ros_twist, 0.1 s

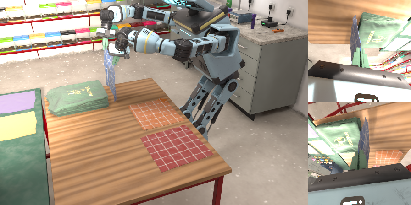R 666 -140 1067, 25 34 -91, -96 0 -26, 2. L 666 115 1064, 23 -43 -87, 97 0 25, 2. Base. Camera 999 1635 1693, -30 -81 -50, -93 36 -2

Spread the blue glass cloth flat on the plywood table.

right_twist: {linear: {x: 0.006, y: -0.001, z: -0.003}, angular: {x: 0.00, y: 0.00, z: 0.00}}
right_gripper: {position: 0.005}
left_twist: {linear: {x: 0.000, y: 0.000, z: 0.000}, angular: {x: 0.00, y: 0.00, z: 0.00}}
left_gripper: {position: 0.000}
cmd_vel: {linear: {x: 0.000, y: 0.000}, angular: {z: 0.00}}
